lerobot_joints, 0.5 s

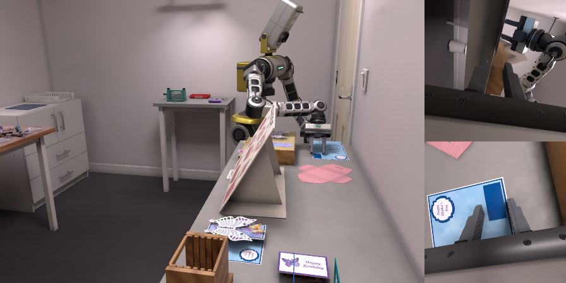R joints 33 56 -46 104 -154 101 106, 435 -426 18, 17 -58 -80, -96 -29 0, 39. L joints 15 14 -65 88 -38 14 -33, 334 -167 -1, 29 -96 0, 0 0 100, 26. Torso joints 404. Base. Camera 757 -1913 488, -48 83 -28, 87 49 -2
{"right_j1.pos": 32.6, "right_j2.pos": 56.4, "right_j3.pos": -45.8, "right_j4.pos": 104.5, "right_j5.pos": -154.3, "right_j6.pos": 101.4, "right_j7.pos": 106.2, "right_grip.pos": 35, "left_j1.pos": 14.8, "left_j2.pos": 14.1, "left_j3.pos": -64.7, "left_j4.pos": 88.3, "left_j5.pos": -38.2, "left_j6.pos": 14.4, "left_j7.pos": -33.3, "left_grip.pos": 24, "t1.pos": 404.3, "forward.pos": 0.0, "left.pos": 0.0, "turn_left.pos": 0.0}

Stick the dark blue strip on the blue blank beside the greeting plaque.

{"right_j1.pos": 34.5, "right_j2.pos": 57.4, "right_j3.pos": -47.2, "right_j4.pos": 105.3, "right_j5.pos": -152.7, "right_j6.pos": 101.9, "right_j7.pos": 106.7, "right_grip.pos": 0, "left_j1.pos": 14.8, "left_j2.pos": 14.2, "left_j3.pos": -64.8, "left_j4.pos": 88.4, "left_j5.pos": -38.2, "left_j6.pos": 14.2, "left_j7.pos": -33.1, "left_grip.pos": 24, "t1.pos": 403.3, "forward.pos": 0.1, "left.pos": -0.1, "turn_left.pos": 0.0}
